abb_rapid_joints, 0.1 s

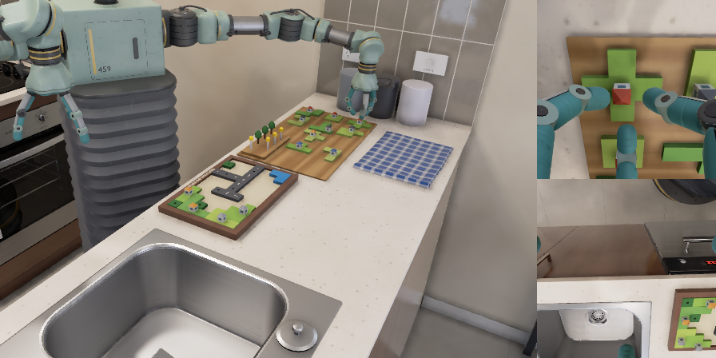R joints 101 48 -79 115 -123 131 113, 424 -222 233, 0 0 -100, 0 100 0, 142, tips 0 -82 147, 71 41 147, -71 41 147. L joints 85 87 -97 47 -112 97 -98, 281 783 56, 0 0 -100, 88 -47 0, 32, tips 0 24 146, 21 -12 146, -21 -12 147. Torso joints 416. Base. Camera 1512 -333 694, -74 45 -49, 50 87 5
T_ROB_R: MoveAbsJ [100.6,47.5,-78.5,115.2,-122.7,131.1,112.5], vmax, fine, tool0;
T_ROB_R: g_MoveTo 142.1;
T_ROB_R: Set_thumb [0.0,-81.8,146.7];
T_ROB_R: Set_index [70.7,40.8,146.7];
T_ROB_R: Set_middle [-70.7,40.8,146.7];
T_ROB_L: MoveAbsJ [85.1,87.3,-96.7,47.5,-111.8,97.3,-97.9], vmax, fine, tool0;
T_ROB_L: g_MoveTo 32.3;
T_ROB_L: Set_thumb [0.0,24.1,146.4];
T_ROB_L: Set_index [21.2,-12.1,146.3];
T_ROB_L: Set_middle [-20.9,-11.7,146.7];
Set_torso [415.9];
Set_base [0.0,0.0,0.0];

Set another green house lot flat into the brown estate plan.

T_ROB_R: MoveAbsJ [100.6,47.6,-78.5,115.3,-122.7,131.1,112.5], vmax, fine, tool0;
T_ROB_L: MoveAbsJ [84.5,87.1,-96.8,46.3,-111.0,96.5,-98.6], vmax, fine, tool0;
T_ROB_L: Set_thumb [0.0,24.2,146.4];
T_ROB_L: Set_index [21.7,-12.0,147.1];
T_ROB_L: Set_middle [-20.8,-11.7,146.8];
Set_base [0.0,0.1,0.0];
